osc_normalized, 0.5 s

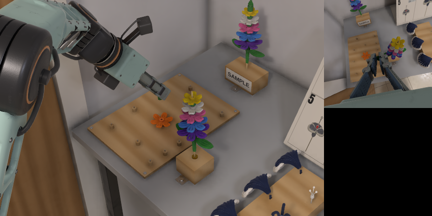R 586 -3 216, 55 -21 -81, -35 -94 1, 9. Base. Camera -152 -437 919, 65 38 -66, 46 -89 -6

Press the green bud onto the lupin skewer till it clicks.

[-0.150, -0.348, 0.265, -0.003, 0.003, 0.073, 1.00, 0.000, 0.000, 0.000]
